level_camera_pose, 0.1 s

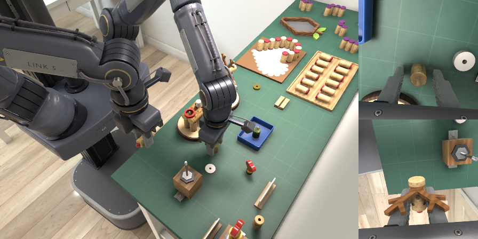R -122 498 352, 0 100 0, 75 0 -66, 21. L 57 659 429, 0 100 0, -57 0 -83, 41. Base. Camera 685, -6 77 63, 100 8 0
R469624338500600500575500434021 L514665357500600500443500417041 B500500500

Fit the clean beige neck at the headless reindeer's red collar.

R469624338500600500575500434000 L514665357500600500443500418001
